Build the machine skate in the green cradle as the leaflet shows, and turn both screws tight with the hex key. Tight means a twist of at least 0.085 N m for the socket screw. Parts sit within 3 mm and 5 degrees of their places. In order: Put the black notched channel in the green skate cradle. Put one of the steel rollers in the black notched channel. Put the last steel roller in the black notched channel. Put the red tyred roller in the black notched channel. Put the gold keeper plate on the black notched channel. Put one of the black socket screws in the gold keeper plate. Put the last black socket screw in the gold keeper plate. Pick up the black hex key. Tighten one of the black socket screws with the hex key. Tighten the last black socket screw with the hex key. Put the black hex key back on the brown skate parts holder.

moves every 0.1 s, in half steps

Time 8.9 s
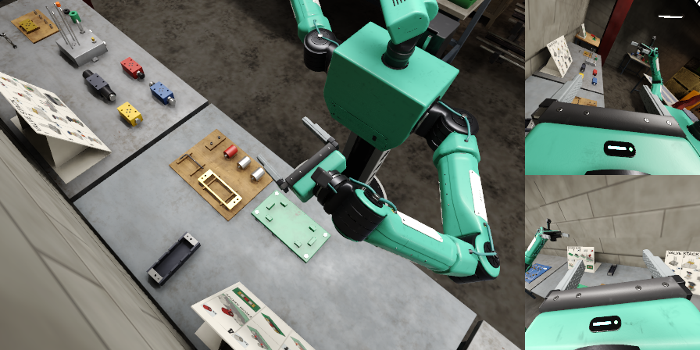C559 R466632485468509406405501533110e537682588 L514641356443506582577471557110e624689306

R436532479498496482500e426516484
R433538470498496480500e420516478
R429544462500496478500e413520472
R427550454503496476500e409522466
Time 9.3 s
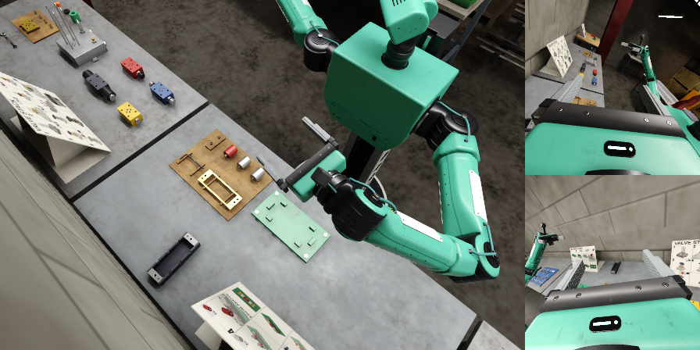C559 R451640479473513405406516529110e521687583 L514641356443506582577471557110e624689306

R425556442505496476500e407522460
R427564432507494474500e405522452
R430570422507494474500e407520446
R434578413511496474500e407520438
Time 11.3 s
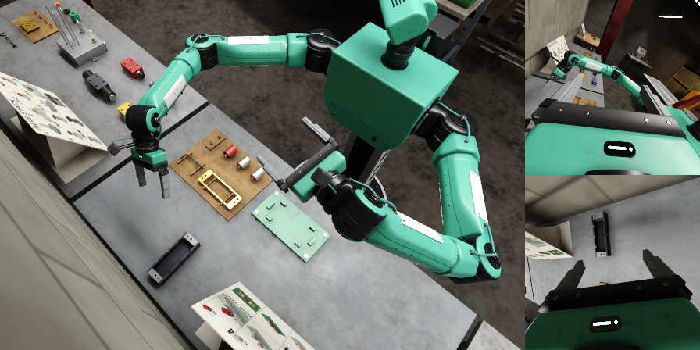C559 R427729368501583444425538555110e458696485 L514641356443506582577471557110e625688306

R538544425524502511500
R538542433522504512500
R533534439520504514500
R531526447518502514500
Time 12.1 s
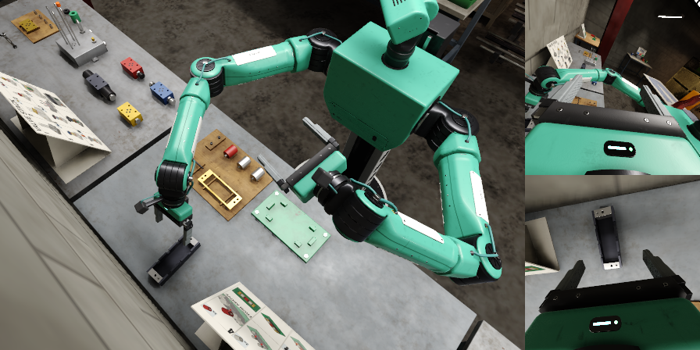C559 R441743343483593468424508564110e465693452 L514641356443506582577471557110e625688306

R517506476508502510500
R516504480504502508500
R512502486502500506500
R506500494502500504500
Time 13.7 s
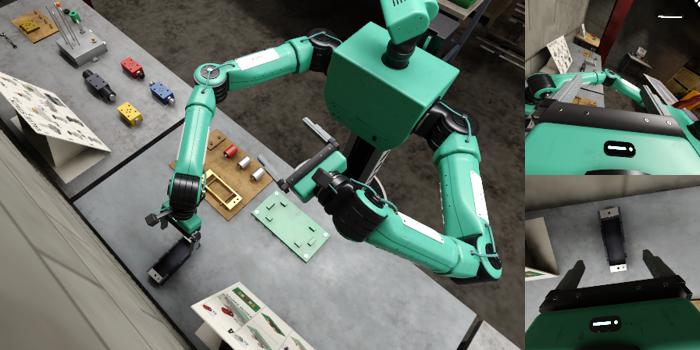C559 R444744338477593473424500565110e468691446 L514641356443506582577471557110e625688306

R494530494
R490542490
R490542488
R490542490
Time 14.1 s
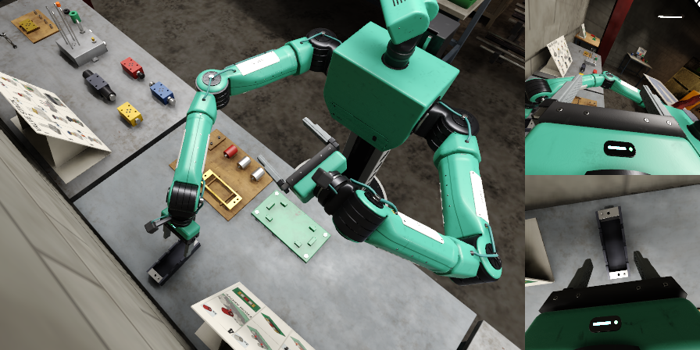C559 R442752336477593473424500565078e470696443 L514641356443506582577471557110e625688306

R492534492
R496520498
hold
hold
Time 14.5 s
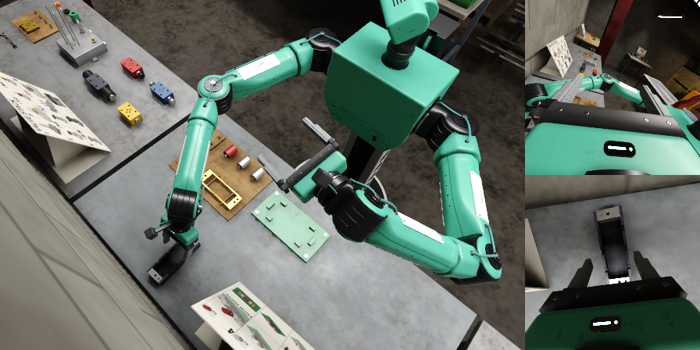C559 R441757335477593473424500565078e471699441 L514641356443506582577471557110e625688306

R496516498
R488536494
R486546492
R486542492
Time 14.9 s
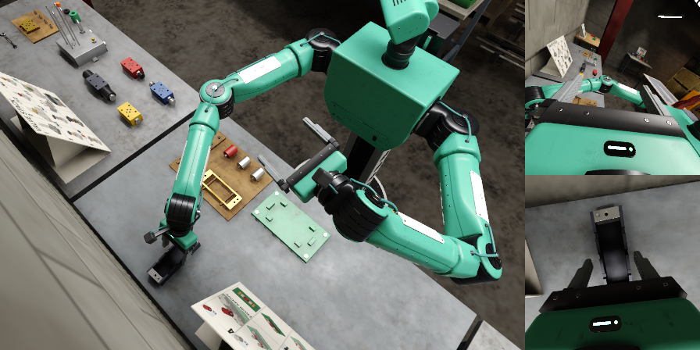C559 R439764333477593473424500565078e473702438 L514641356443506582577471557110e625688306

R490536494
R494530496
R496514498
R500504500
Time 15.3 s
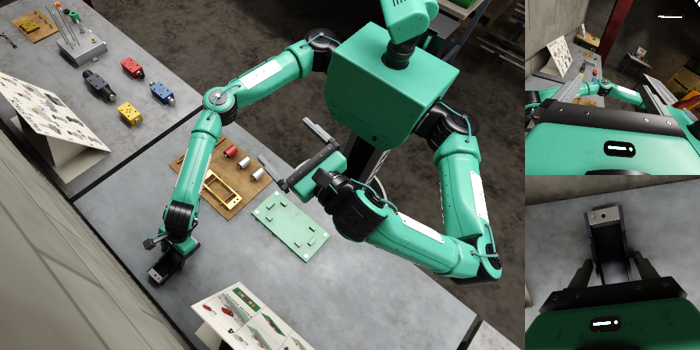C559 R436770331477593473424500565078e475706435 L514641356443506582577471557110e625688306

hold
hold
R502498504502500500460
R502498504502500500460
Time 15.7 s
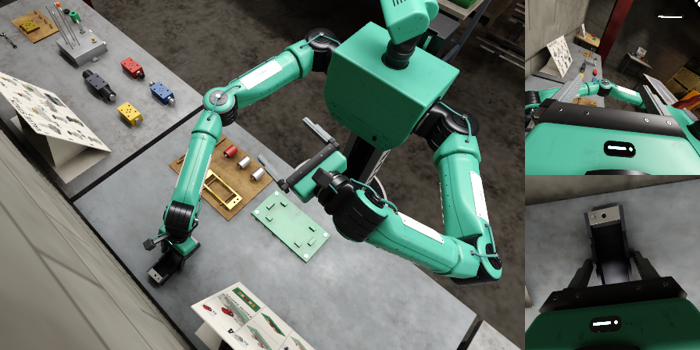C559 R437770331477594473424500565077e475706435 L514641356443506582577471557110e625688306

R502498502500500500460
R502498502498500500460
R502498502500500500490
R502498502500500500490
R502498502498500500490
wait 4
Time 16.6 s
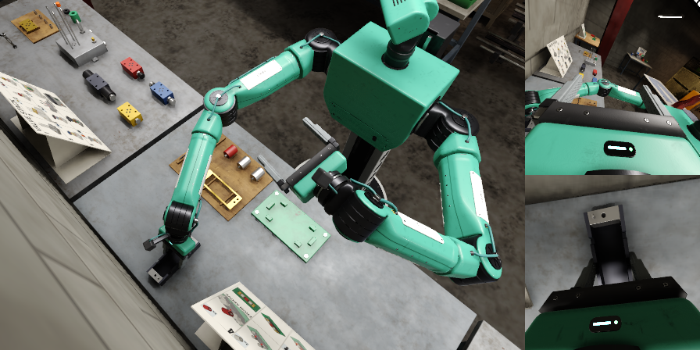C559 R437770331477594473424500565060e475706435 L514641356443506582577471557110e625688306

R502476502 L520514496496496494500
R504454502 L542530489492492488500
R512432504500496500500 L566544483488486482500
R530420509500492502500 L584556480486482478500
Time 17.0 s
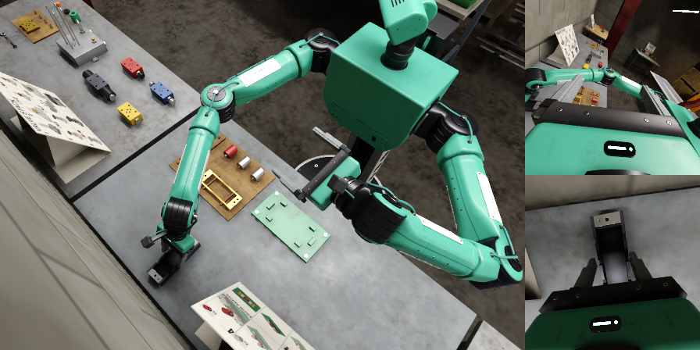C559 R438761331477594473423500564062e474702436 L524648353438517576569467564110e635687304

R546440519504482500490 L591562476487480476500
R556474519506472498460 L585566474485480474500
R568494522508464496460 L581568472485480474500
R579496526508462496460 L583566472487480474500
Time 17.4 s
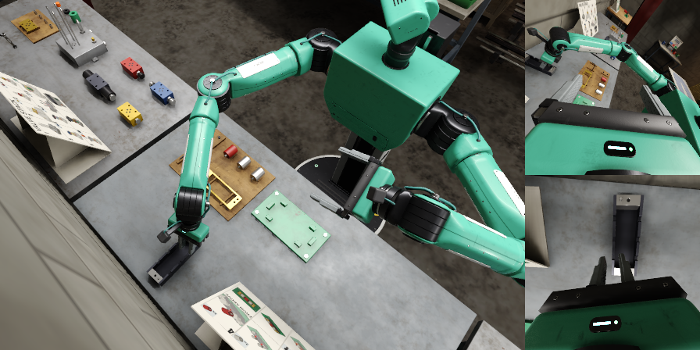C559 R451756336484595473411498546013e470698442 L542663347432536564552462577110e660686305

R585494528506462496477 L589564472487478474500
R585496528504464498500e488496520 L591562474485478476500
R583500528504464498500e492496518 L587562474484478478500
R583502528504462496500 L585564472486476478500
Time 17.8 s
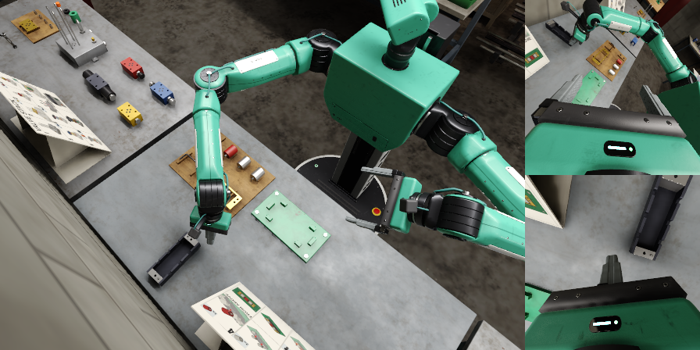C559 R469755341492596473402498520000e467697448 L561677340430554547531463588110e681688310

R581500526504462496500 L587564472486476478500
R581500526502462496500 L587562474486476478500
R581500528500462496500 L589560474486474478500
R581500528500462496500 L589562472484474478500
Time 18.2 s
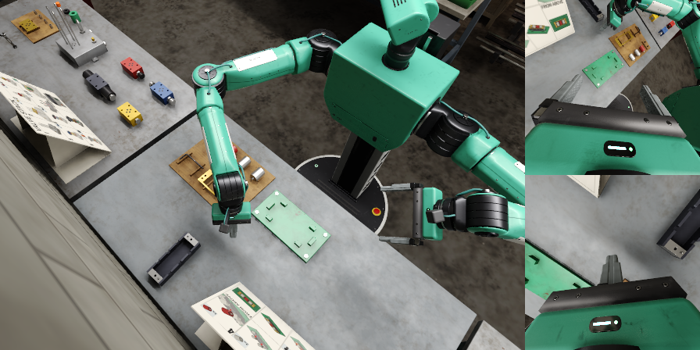C559 R487755347502596473400500492000e466697452 L580690334432568528508469595110e700691319

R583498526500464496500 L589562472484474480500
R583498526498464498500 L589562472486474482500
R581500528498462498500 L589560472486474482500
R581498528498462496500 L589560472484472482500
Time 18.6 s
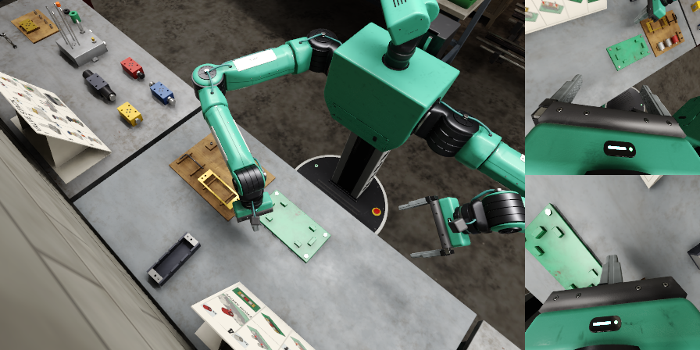C559 R504755352511596474406501465000e465699453 L599704327439578508485479597110e717695332

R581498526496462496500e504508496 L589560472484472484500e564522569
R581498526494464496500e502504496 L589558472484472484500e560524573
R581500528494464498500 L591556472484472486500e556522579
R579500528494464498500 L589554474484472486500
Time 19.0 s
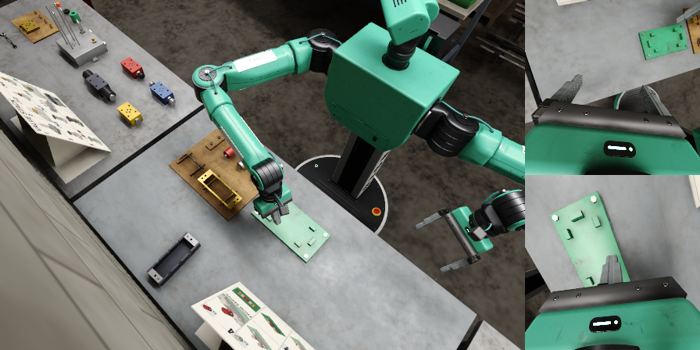C559 R522755358520595474419501441000e465700452 L619717321448584487464492593110e731700349

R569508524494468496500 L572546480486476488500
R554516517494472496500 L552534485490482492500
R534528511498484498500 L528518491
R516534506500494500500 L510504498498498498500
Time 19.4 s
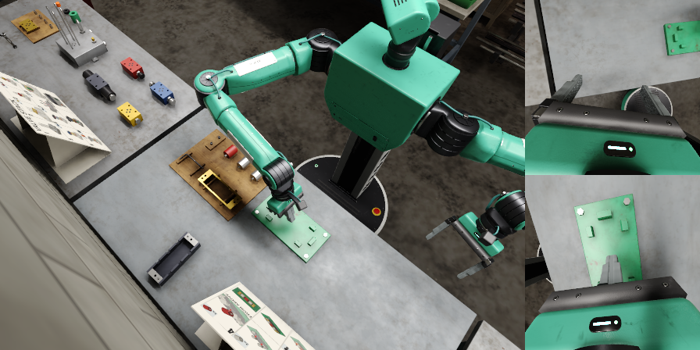C559 R532760361525594476430500429000e466703451 L628724318454586477454499589110e738701362

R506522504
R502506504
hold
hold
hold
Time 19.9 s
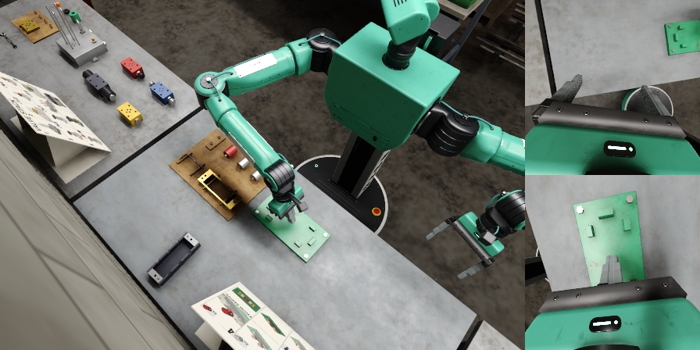C559 R532762361525594476430500428000e466705450 L628724318454586476454500589110e738701362

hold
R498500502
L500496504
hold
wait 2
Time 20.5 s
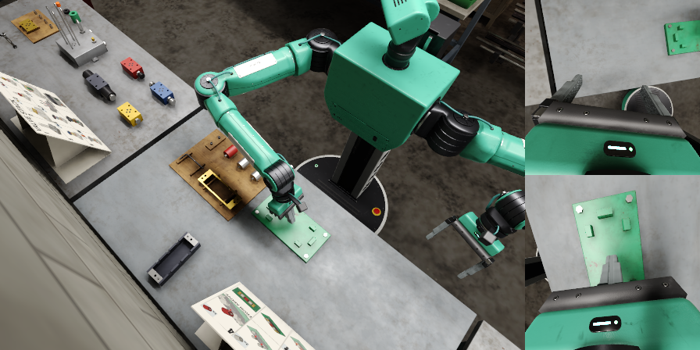C559 R532762361525594476430500428000e466705451 L628723318454586476454500589110e738701362

R492478508502512500500
R480458512504526502500
R452450505506540502500
R424456494508550502540
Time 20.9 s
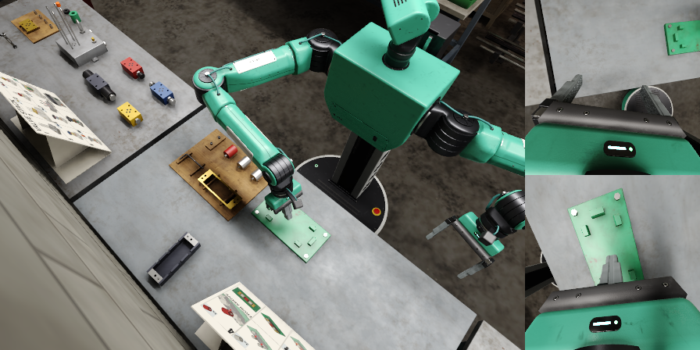C559 R527756362520594474419501441000e465701453 L628723318454586476454500589110e738701362

R402472484508550504540
R398488478506544504540
R397496472504542502540
R395498472502544502538
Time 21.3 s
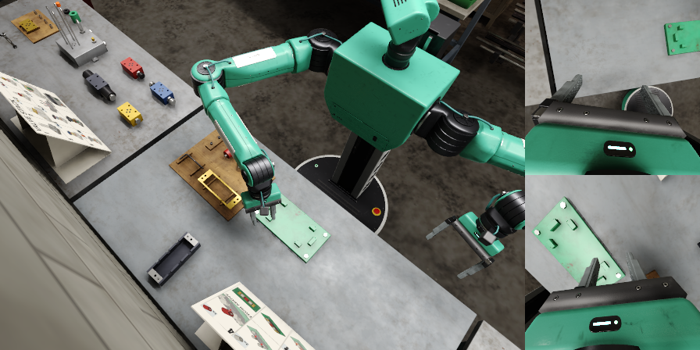C559 R506752356509596474404502473061e464697455 L628723318454586476454500589110e738701362

R395500472502546504500e502490494
R397500472500546504500e504490488
R397498472498546504500e504494488 L500498504
R397500472498546504500e506500484
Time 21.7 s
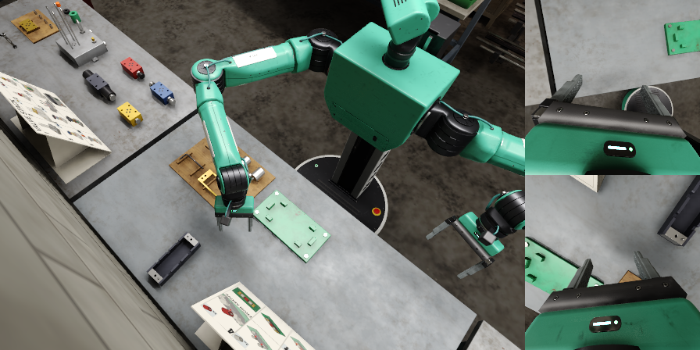C559 R483752349498596473400500506078e465696454 L628723318454586476454500589110e738701362

R397498472496546504500e509498476
R397500472496544504500
R397498472494544504500
R399500470492544504500
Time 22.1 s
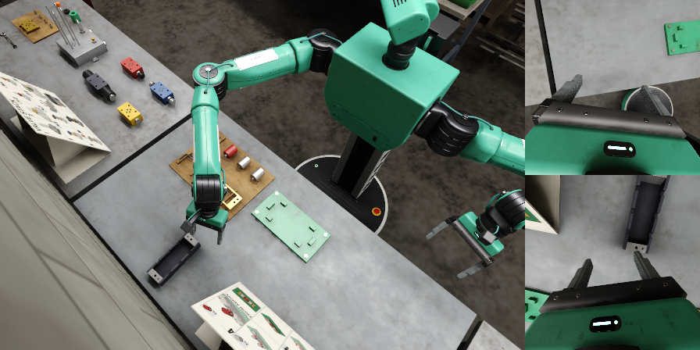C559 R461753342488596474408499539078e467696449 L628723318454586476454500589110e738701362

R399506470492544504500
R407514470492540504500
R431524476494528504500
R458528483496516504500
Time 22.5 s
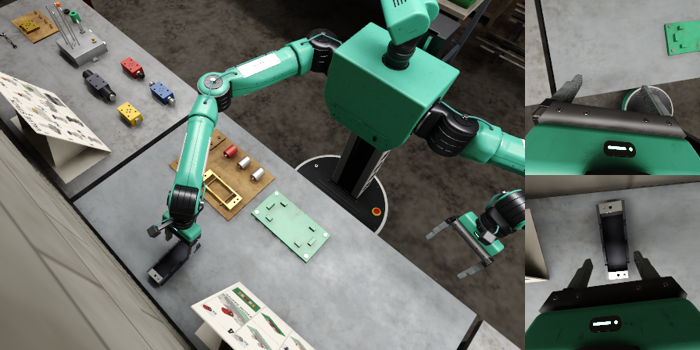C559 R442756336479594474422500563078e471698441 L628723318454586476454500589110e738701362

R482520492
R496506498498502502500
hold
hold
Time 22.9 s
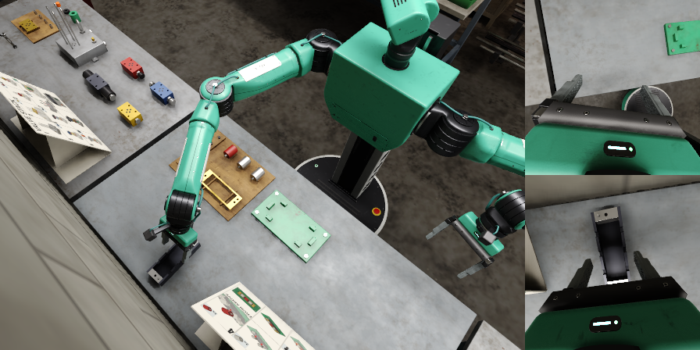C559 R440759334477594474424500565078e472700439 L628723318454586476454500589110e738701362

hold
hold
R496514498
R492532494
R490540494
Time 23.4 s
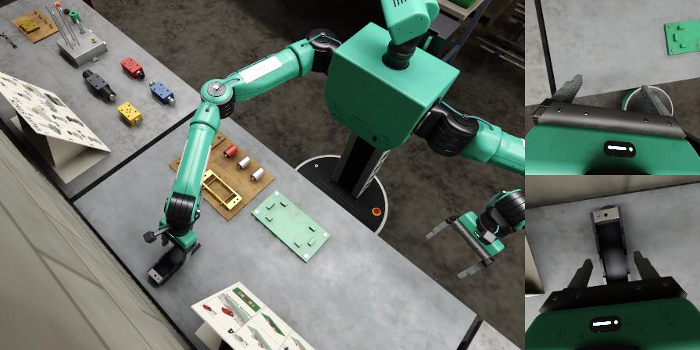C559 R439762333477594474424500565078e473702438 L628723318454586476454500589110e738701362

R490536494
R492532494
R494526496
R496514498
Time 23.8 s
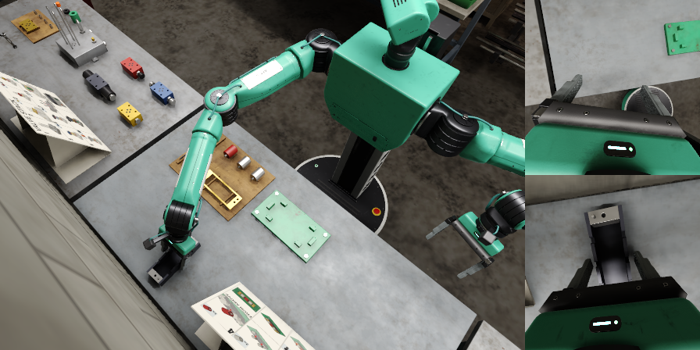C559 R437769332477594474424500565078e475706435 L628723318454586476454500589110e738701362

R500504500
hold
R500498504498500500460
R500498504498500500460
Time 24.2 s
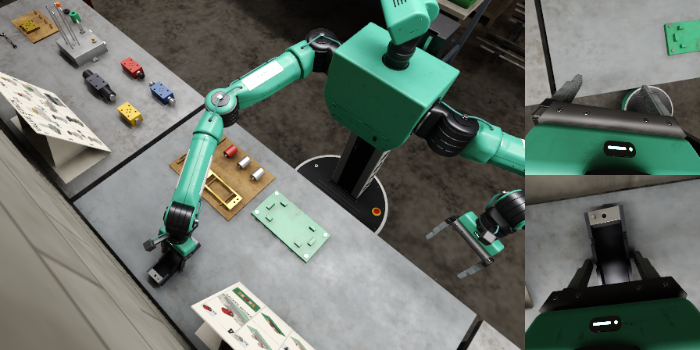C559 R437770331477593473424500565077e476706434 L628723318454586476454500589110e738701362

R500498504500500500460
R500498502500500500460
R500498502500500500490
R500498502500500500490
R500498502500500500490
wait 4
R500478502
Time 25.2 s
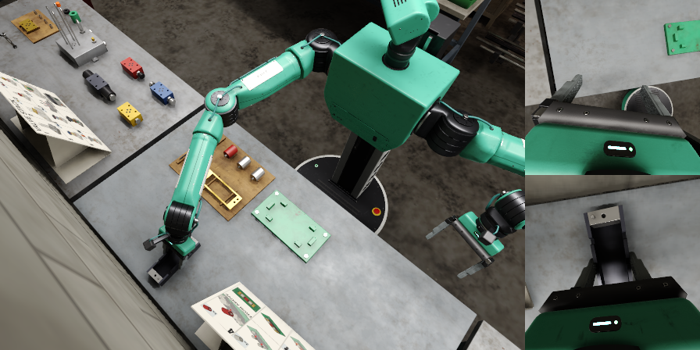C559 R437770331477593473424500565060e476706434 L628723318454586476454500589110e738701362

R502456504500498500500
R512432504500496500500
R528420511500494500500
R546432517502482500500
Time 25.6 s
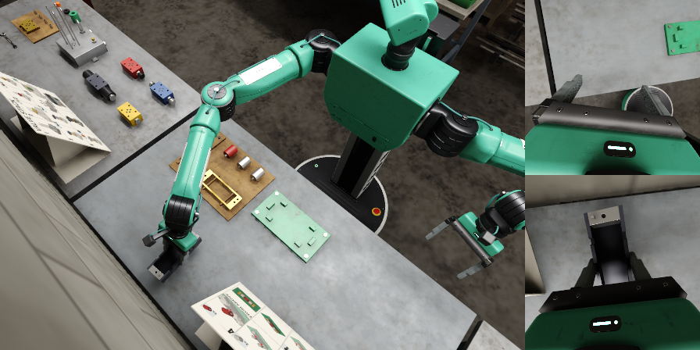C559 R440759332478594473422500562060e474701437 L628723318454586476454500589110e738702362

R556454521504470500500
R569474524506464498500
R581482526506464498500
R587486528504464498500
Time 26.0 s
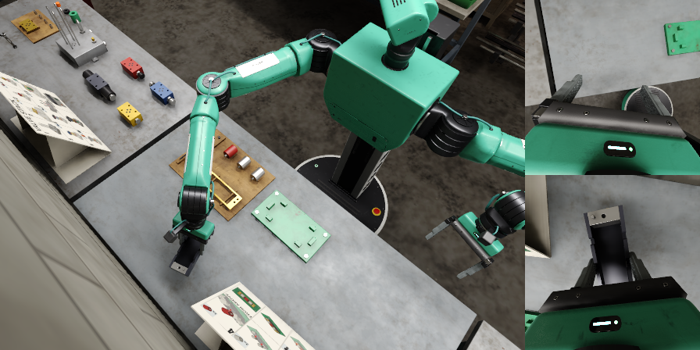C559 R456756337486595473408498540060e469698444 L628723318454586476454500589110e738702362

R587488530504464498500
R583488530504462498500
R583490528502462498500
R583490526500464498500e492494518
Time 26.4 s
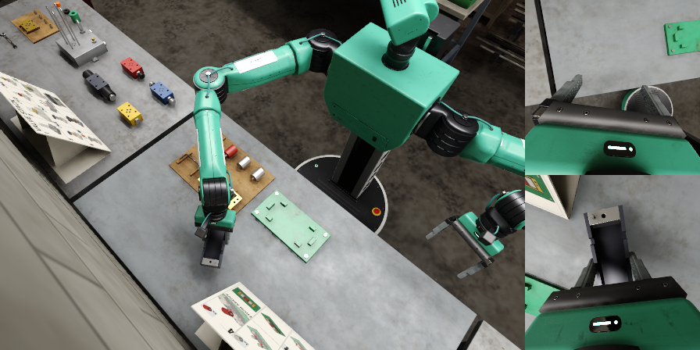C559 R473756343495596473401499513060e467698449 L628723318454586476454500589110e738702362

R585490528500462498500
R583488528500462498500
R583492528500462496500
R583492528498462496500
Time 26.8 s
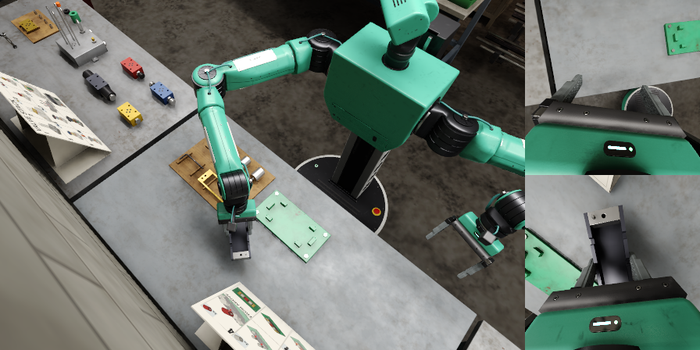C559 R491756348505596473401501485060e465698452 L628723318454586476454500589110e738701362

R583490528498464498500
R585488528496464498500
R585490528496462498500
R583492528496462498500
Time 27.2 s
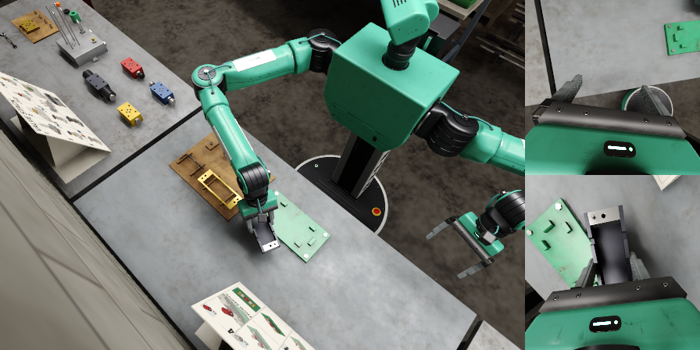C559 R509755354513596474409501459060e465700453 L628723318454586476454500589110e738701362

R583492528494464496500
R583490528494464496500e502504494
R579492528494464498500e504502490
R569498524492466498500e506510488
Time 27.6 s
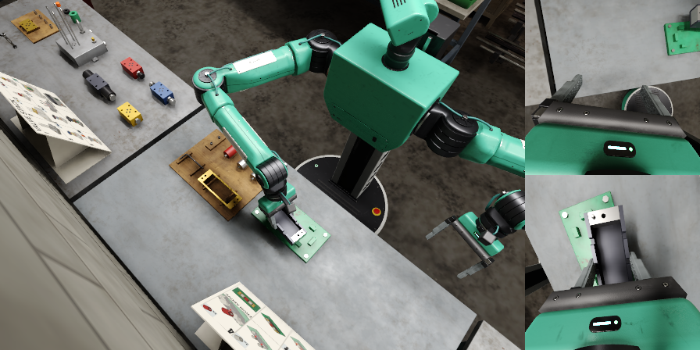C559 R526755359522594475423501436060e466701452 L628723318454586476454500589110e738702362

R556508519494474498500e502518496
R534522515496486498500e504522494
R516528508e504522496
R506516506e502510498
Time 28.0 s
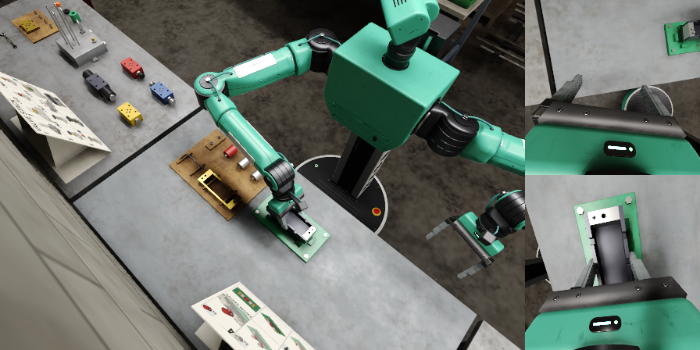C559 R532762361525593475430500429060e466706451 L628723318454586476454500589110e738701362

Re500500500
hold
hold
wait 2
R500498502
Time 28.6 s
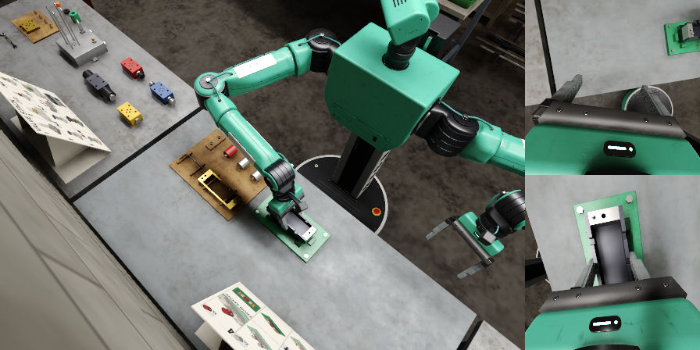C559 R532762361525593475429500429060e466706451 L628723318454586476454500589110e738701362

R500506502498498498500
R502510502
R500508504
R500508504
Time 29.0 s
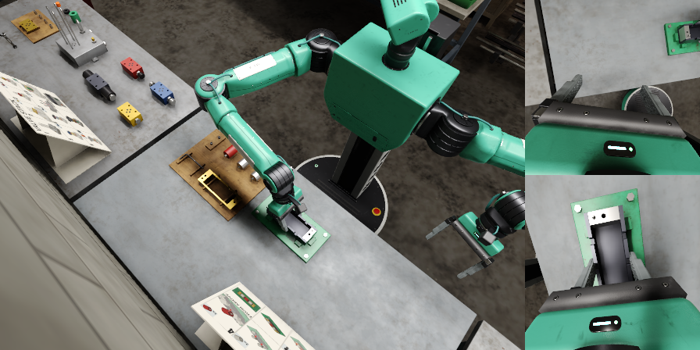C559 R533765361526593475430500429060e466708451 L628723318454586476454500589110e738701362

R500508504
R500502504
hold
hold
R500500504500500500518
